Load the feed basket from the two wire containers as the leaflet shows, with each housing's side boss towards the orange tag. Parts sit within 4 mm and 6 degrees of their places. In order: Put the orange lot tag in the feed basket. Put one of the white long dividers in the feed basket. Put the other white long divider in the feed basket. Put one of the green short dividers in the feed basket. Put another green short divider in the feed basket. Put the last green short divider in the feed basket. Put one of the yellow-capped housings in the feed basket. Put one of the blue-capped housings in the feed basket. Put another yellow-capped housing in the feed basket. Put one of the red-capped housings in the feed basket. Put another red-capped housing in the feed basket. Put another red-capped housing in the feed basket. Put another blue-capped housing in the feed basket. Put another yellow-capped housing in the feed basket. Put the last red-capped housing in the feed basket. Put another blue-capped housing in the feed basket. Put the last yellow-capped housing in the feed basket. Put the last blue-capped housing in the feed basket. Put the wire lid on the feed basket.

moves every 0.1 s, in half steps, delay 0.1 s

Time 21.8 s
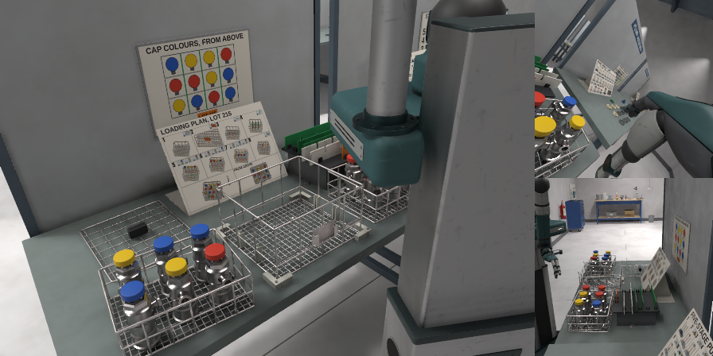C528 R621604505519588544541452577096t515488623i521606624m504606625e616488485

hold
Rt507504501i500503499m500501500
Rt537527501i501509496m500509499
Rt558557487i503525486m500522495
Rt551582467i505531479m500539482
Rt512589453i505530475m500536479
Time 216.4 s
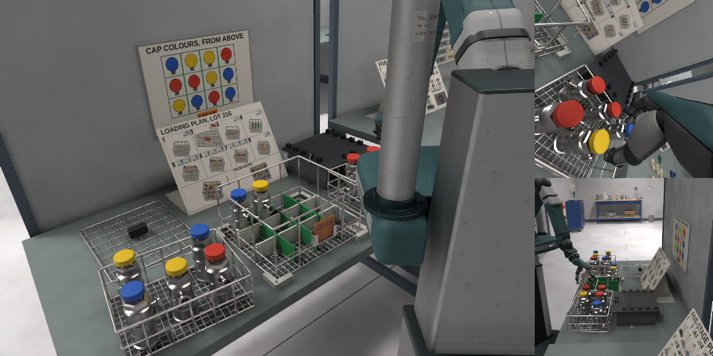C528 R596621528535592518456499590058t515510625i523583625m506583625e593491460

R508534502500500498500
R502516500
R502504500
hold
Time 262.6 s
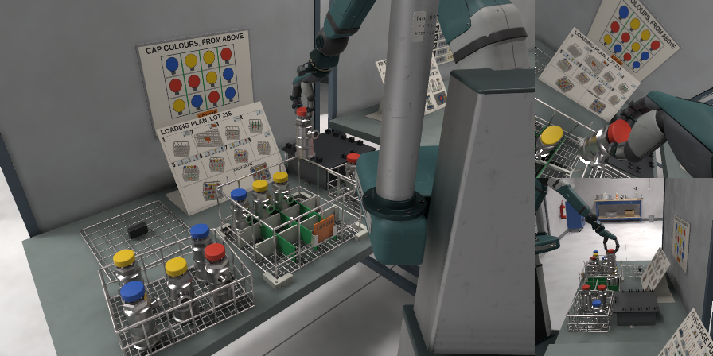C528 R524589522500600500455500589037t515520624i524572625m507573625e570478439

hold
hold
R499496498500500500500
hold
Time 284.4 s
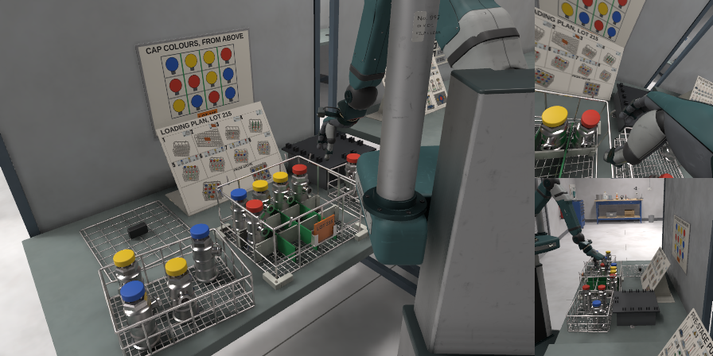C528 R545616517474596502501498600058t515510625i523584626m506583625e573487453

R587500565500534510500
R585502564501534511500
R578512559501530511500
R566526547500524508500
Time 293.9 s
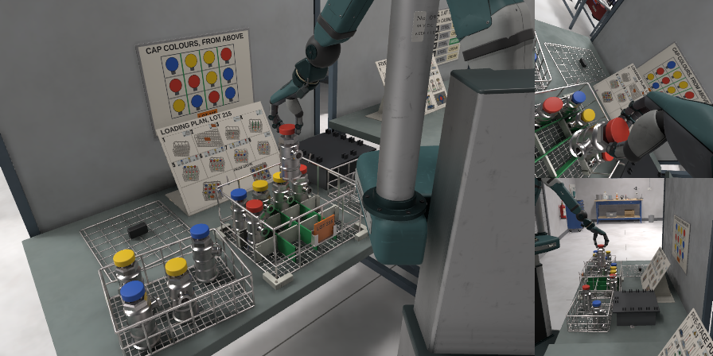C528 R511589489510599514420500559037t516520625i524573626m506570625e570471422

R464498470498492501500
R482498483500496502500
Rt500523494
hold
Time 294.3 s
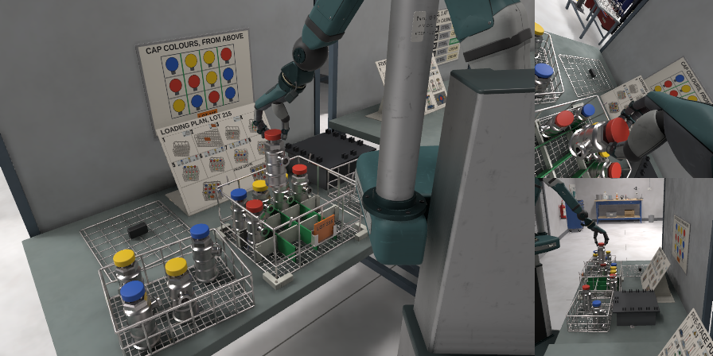C528 R504589482509599514415500553037t516520625i524573626m506570625e568471421

hold
hold
hold
hold
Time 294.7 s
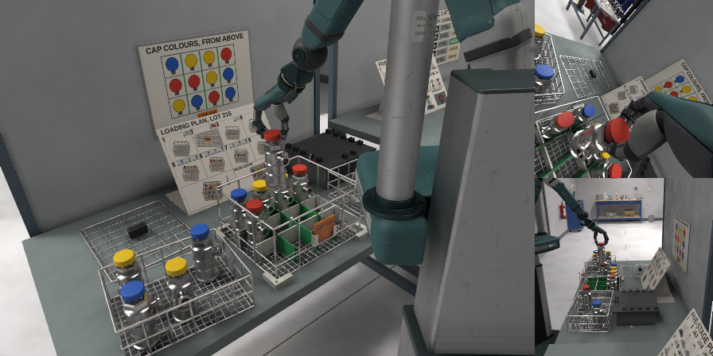C528 R503589482509599514415500553037t515520624i524573626m506570625e568471421

hold
R500506500
R502520500
R502544500500502500500
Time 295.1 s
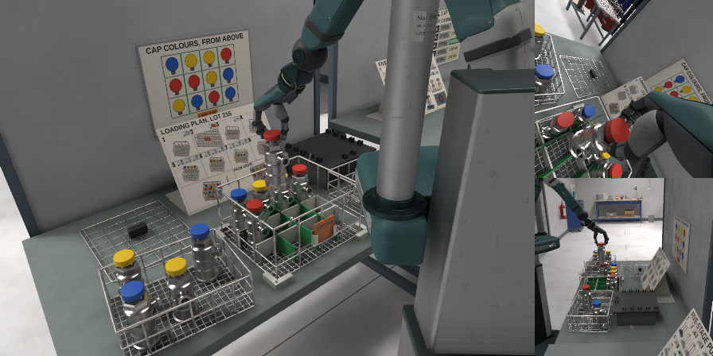C528 R503590482509599514415500553037t515520624i524573626m506570625e567471421

R502566500500502502500
R502580499
R500586498
R500588500t502523494i498485496
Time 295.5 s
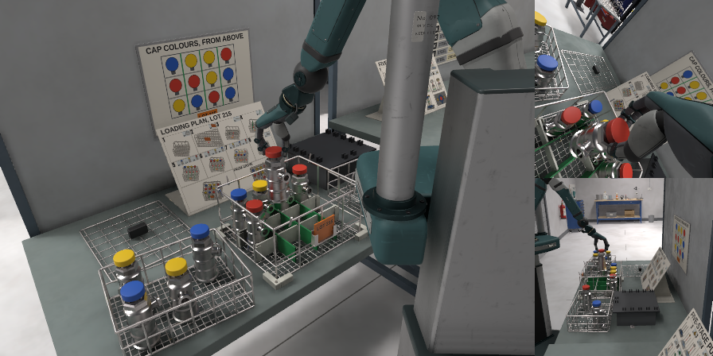C528 R504606482508599514416500554037t515520624i524573626m506570625e557479432

R500586500
R500580500
R500570500
R500554500
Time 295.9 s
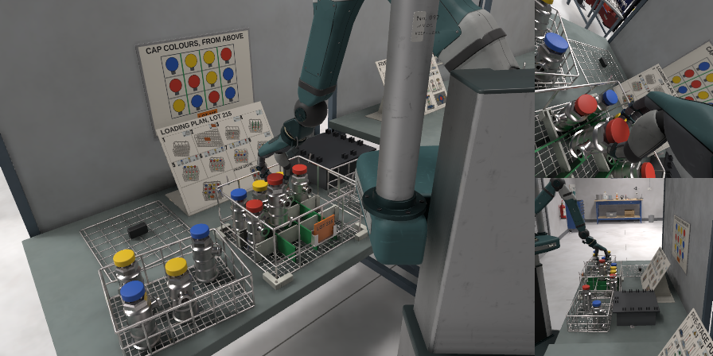C528 R503625482508599514416500554037t515519624i524573626m506570625e547491441

R500540498
R500528498
R500518498
R500508500
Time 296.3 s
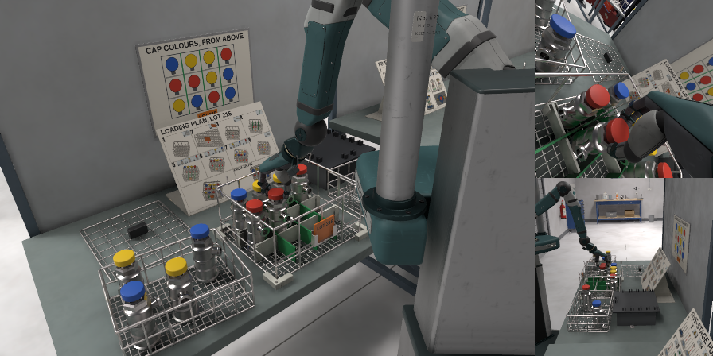C528 R503634482508599514416499554037t515519624i524573626m506570625e543497445

R500502500
hold
Rt503524495i498486497
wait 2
R500502500t502512498i499493499m500496499
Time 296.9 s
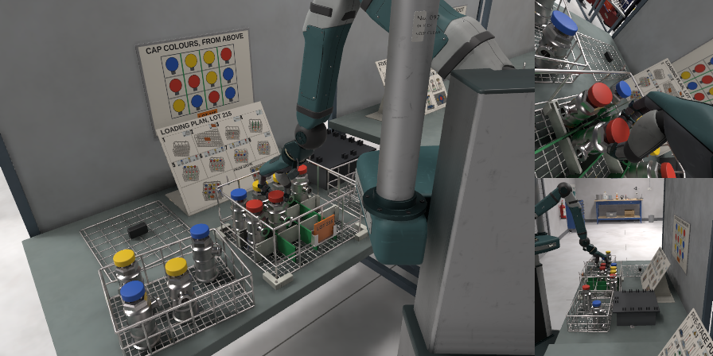C528 R503634482508599514416499554037t515519625i524573626m506570625e543497445

Rt500500499i500499500m500499500
Rt500498500i500502500m500502500
Rt500496500i500504500m500504500
Rt500492500i500511500m500513500
Rt501491500m500514500
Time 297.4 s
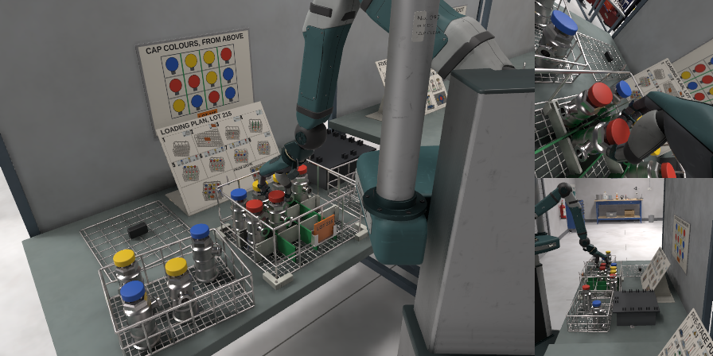C528 R503635482508599514416499554044t515515625i524576626m506573625e543498445

Rt500495500i500506500m500509500
Rt500499500
hold
Rt500501500
R502498500
R502496500
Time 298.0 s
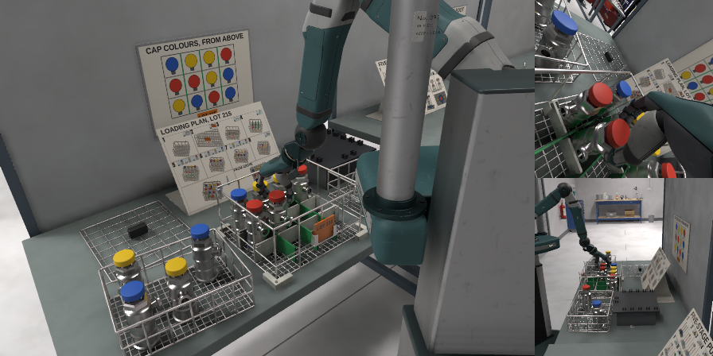C528 R503635482508599514416499554059t515510624i524584626m506584625e543498445

R500492500
R500486500
R500478498
R500470498
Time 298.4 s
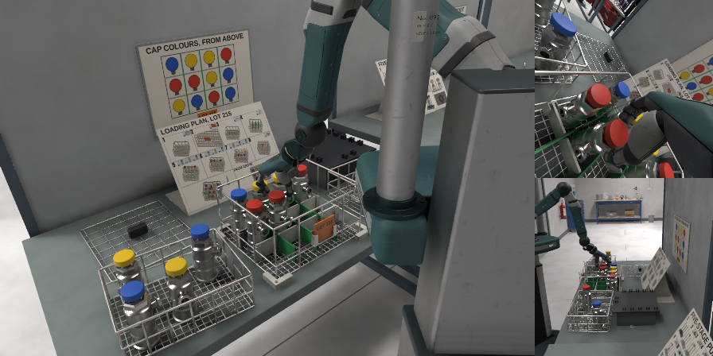C528 R503632482508599514416499554059t515510624i524584626m506584625e544495444

R500462498
R498454500
R492452492500496500500
R481454477500490498500
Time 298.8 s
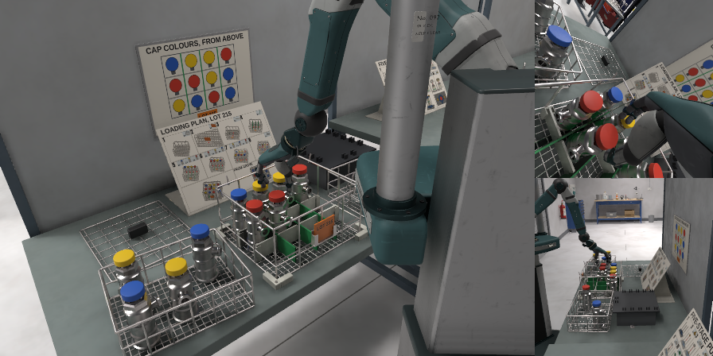C528 R503625482508599514416499554059t515510624i524584626m506584625e548490441

R467464459502484499500
R451480440504478499500
R440492427504472499500
R433496421505470497500
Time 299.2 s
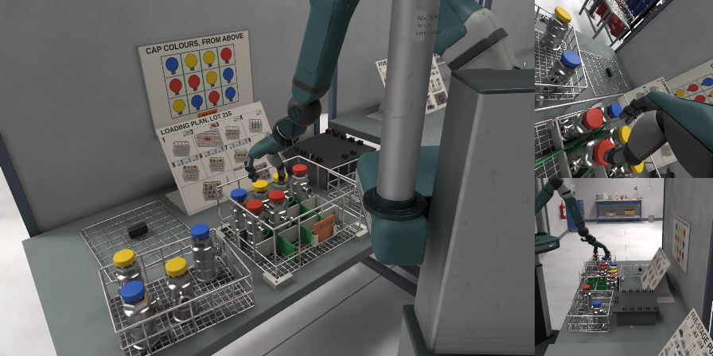C528 R495617472507598517409499541059t515510624i524584626m506584625e547485431

R432498419504470499500
R432500417504470499500
R431500415504470499500
R431500415504470499500
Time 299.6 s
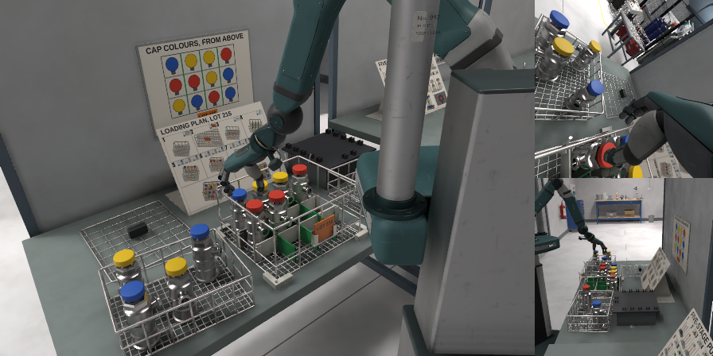C528 R480617455504597522402499519059t515510624i524584626m506584625e541486423

R433500415504470501500
R433498413504472501500
R433498413504472501500
R433500415506472501500
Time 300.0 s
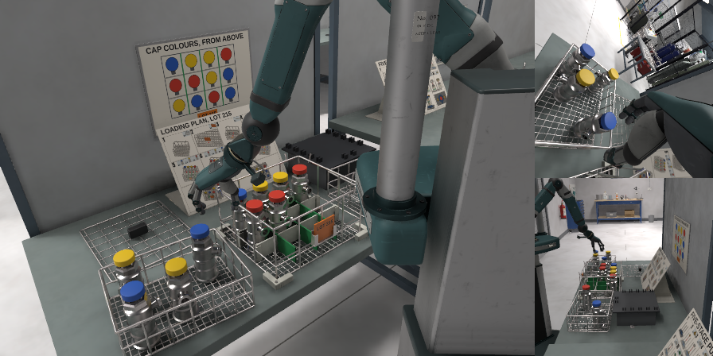C528 R465616438499596526400499497059t515510624i524584626m506584625e535488415

R433500415506474501500
R433498415504476501500
R434498416504476501500
R434500416505476503500
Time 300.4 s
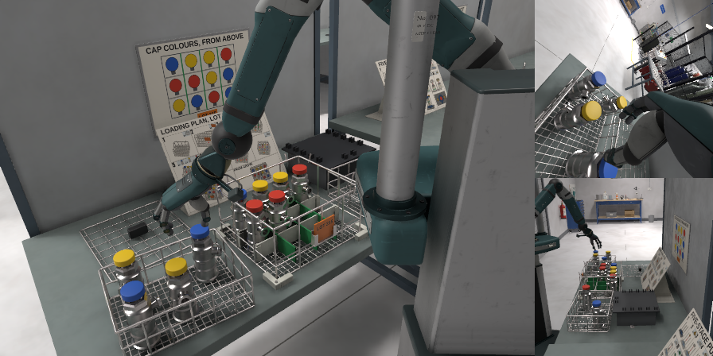C528 R450616421493595530403500477059t515510624i524584626m506584625e529492407

R434500416505476503500
R436500418506478501500
R442510426504480501500
R454526437503484503500
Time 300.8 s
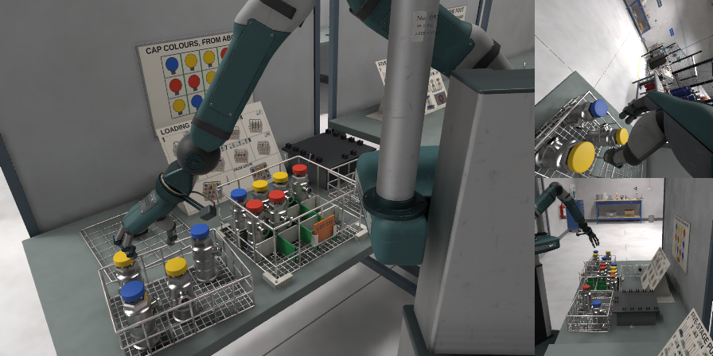C528 R437616406488594532407500463059t515510624i524584626m506584625e524497401

R468538455501490502500
R483546475
R495540488500498502500
R499524496
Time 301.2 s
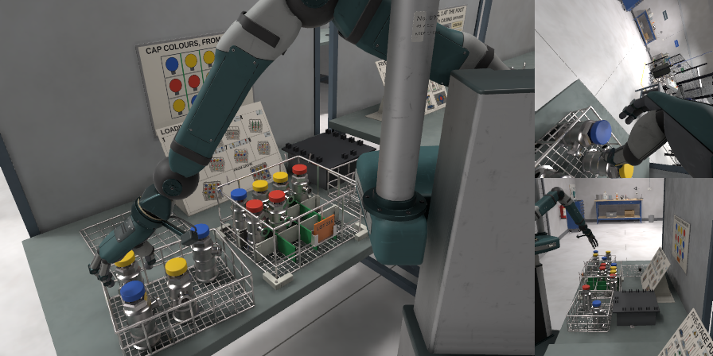C528 R429625396484593532411501455059t515510624i524584626m506584625e517507396

R500510498
hold
hold
hold
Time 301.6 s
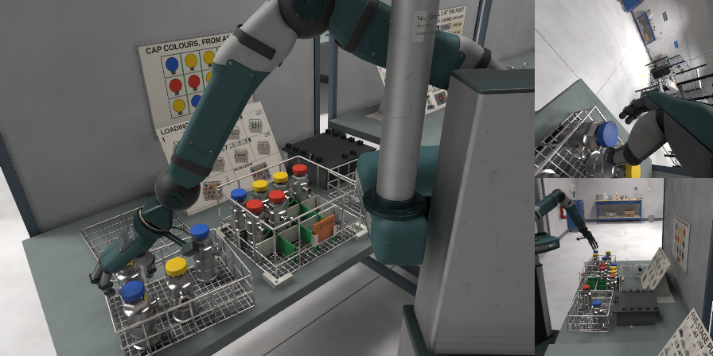C528 R429627396484593532411500455059t515510624i524584626m506584625e517508396

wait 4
R500504500t500505500i500496500m500495500
R500508500502498500500
R500516500i500496500m500495500
R500524500502496500500t500504500i500495500m501495500
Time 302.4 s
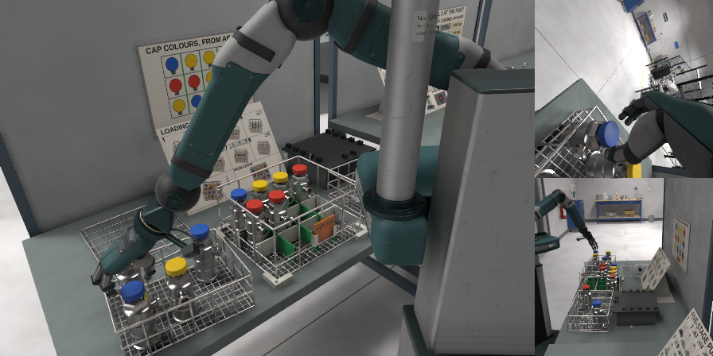C528 R429629396483593533411500454051t515514625i524580626m506579625e516509396

R500526500504496501500t500504500i500494500m501495500
R502522500t500504500i500494500m500495500
R502516500501498502500t500504500i500494500m500495500
R500508500t500504500i500498500m500495500
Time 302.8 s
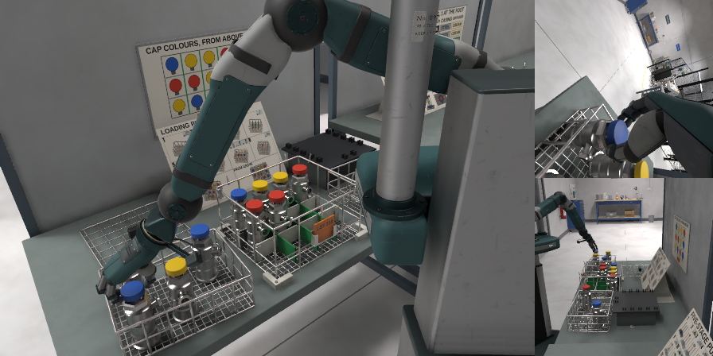C528 R429634396481592534412500452041t515517625i524574626m506574625e514513396

Rt500499500m500498500
R502502500t500504499i500496499
Rt501508499i499494499m500498499
Rt501509499
Rt501509499i499494499m500496499
hold
R500500502497504497500
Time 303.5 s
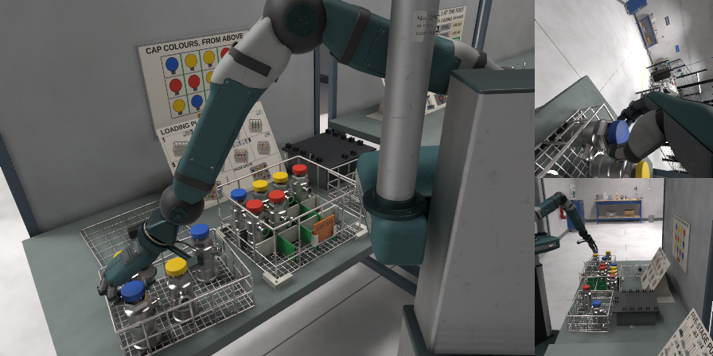C528 R429634396481592534412500452040t515518624i524573626m507572625e514513396

R500500502493508496500
R499500504487516495500
R497498503482522491500
R497498503480526491500
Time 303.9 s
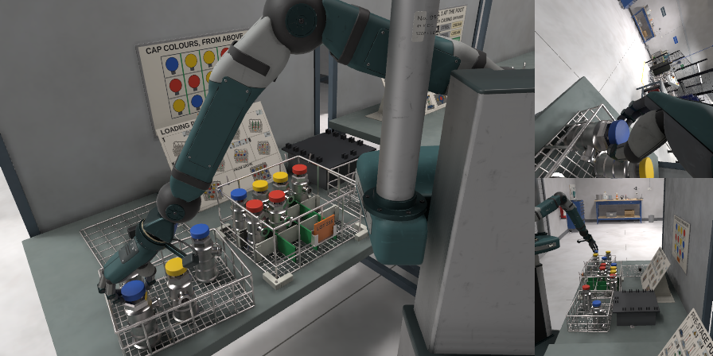C528 R429634396489596527407500462039t514518624i524573626m507572625e514513397

R497500503479528493500
R499500506479528495500
R499500506478528497500
R499500506478530497500t503507499m500497499
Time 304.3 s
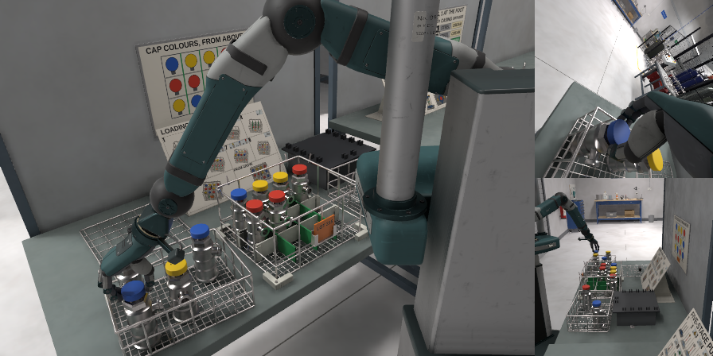C528 R429634396498599513401500483039t514518624i524573626m507572625e514514398

R499500506480530497500t503506499i499496499m500498499
R501500504480528499500
R501500504479528501500
R501500504481528501500
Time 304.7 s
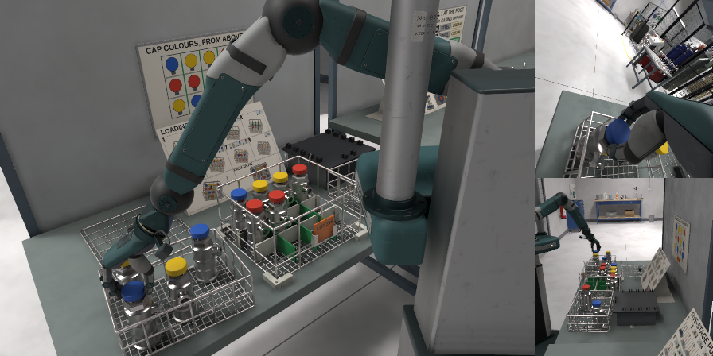C528 R429635397500600499400500502040t515518624i524573625m507572625e514514399

R501500504483524502500
R501500502489516501500
R501500502494508500500
hold
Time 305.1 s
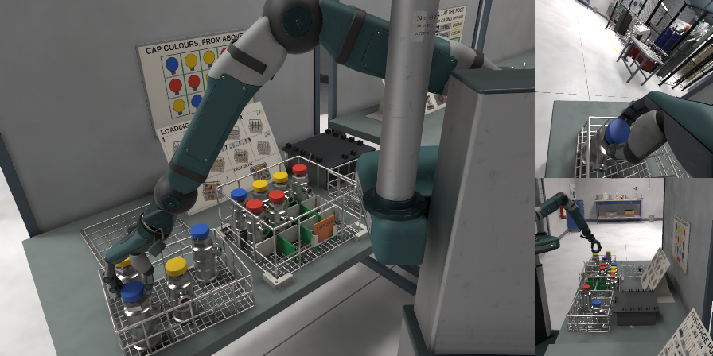C528 R429635397498599488402500518039t515518624i524573625m507572625e514514400

hold
hold
hold
hold
R500500500
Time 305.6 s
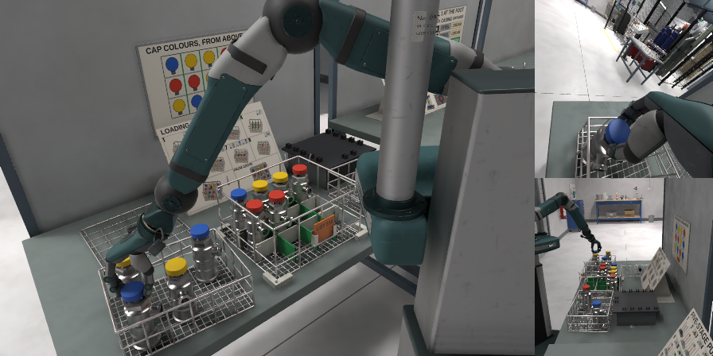C528 R429635397498599488402500518039t516518624i524573625m507572625e514514400

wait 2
Rt501511499i500494499m500497500
Rt501516497i499491498m499494499
Rt501517497i499490498
Rm500494498
R500496500
R500492500
R500480500t502518496i499490498m500494498
R500464500t502520496i499489498m500493498
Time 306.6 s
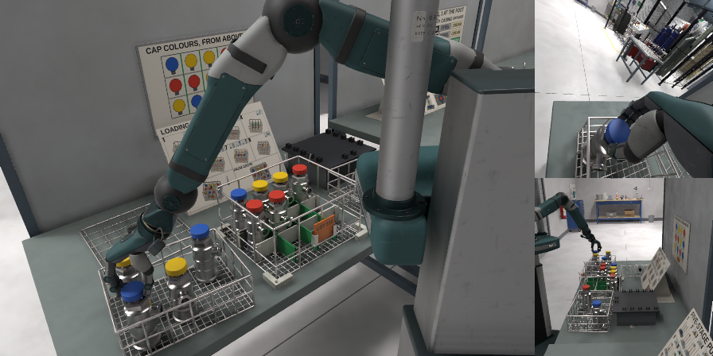C528 R429634397498599488402500518038t515519624i524572625m506571625e514513400

R500444500t502522495i499487498m500492498
R500426500t502523494i498487497m500491497
R500414500t502523495
R502410500
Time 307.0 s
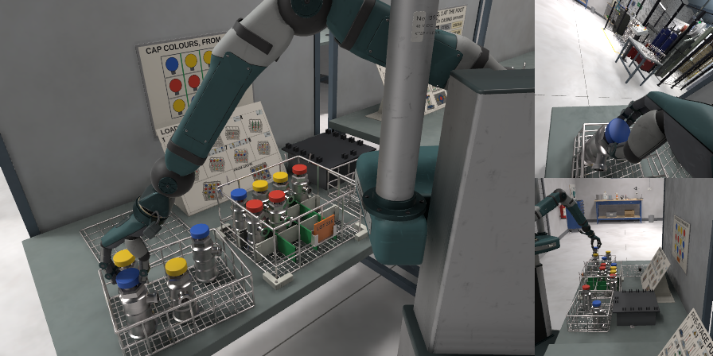C528 R429621397498599488402500518037t515519624i524572626m506571625e520503400

R502408500
R502406500
R503408503
R512414509500502500500
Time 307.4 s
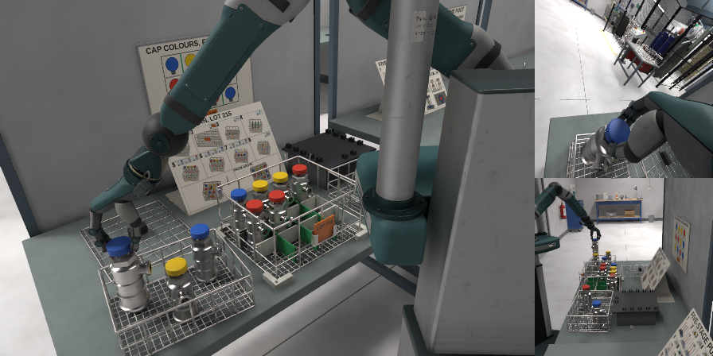C528 R429602397498599489402500518037t515519624i524572626m506571625e528492400

R527434525500506500500
R543456544500508500500
R557476560500510498500
R567490568500512498500
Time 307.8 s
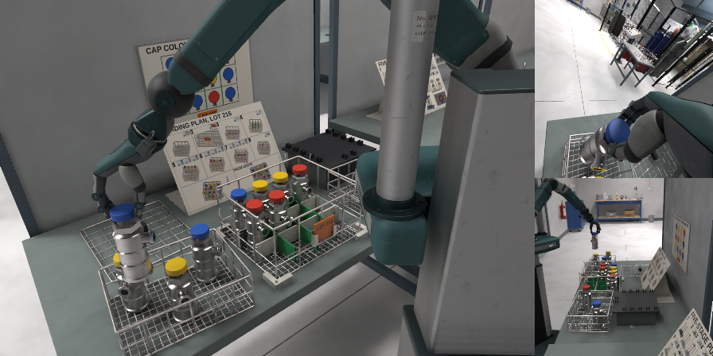C528 R436589404497599489403499523037t515519624i524572626m506571625e538483403

R572496574500514498500
R574498576500516500500
R574498576500516500500
R574498576500516498500
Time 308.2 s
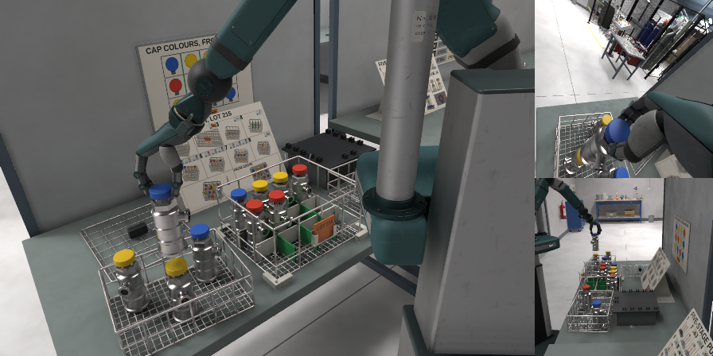C528 R452589420496599489406500534037t515519624i524572626m506571625e548477407

R571498578500518498500
R573498578500518498500
R573498578500520498500
R573498578500520498500
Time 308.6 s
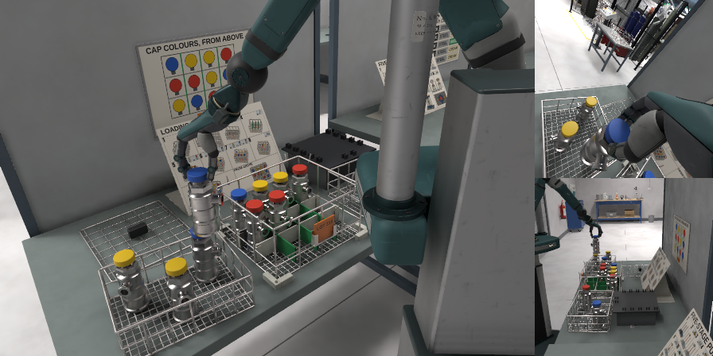C528 R467589435495599490411500546037t515519624i524572626m506571625e556473411

R575498580500522498500
R575498579502522499500
R573498578502522500500
R575498580500524498500
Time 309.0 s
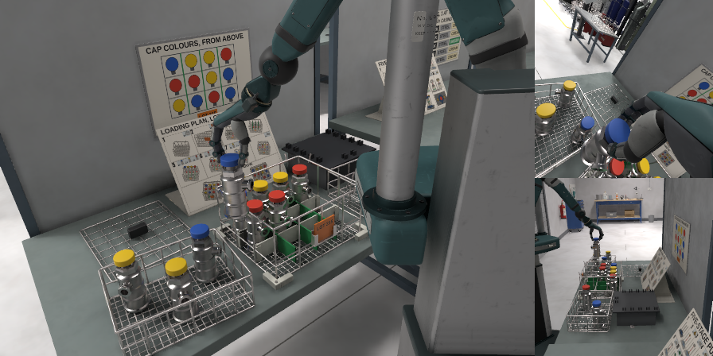C528 R483589452494599492420500560037t515519624i524572626m506571625e564471414

R575498580500524498500
R575498580500524498500
R577496581502524499500
R577498579502524499500
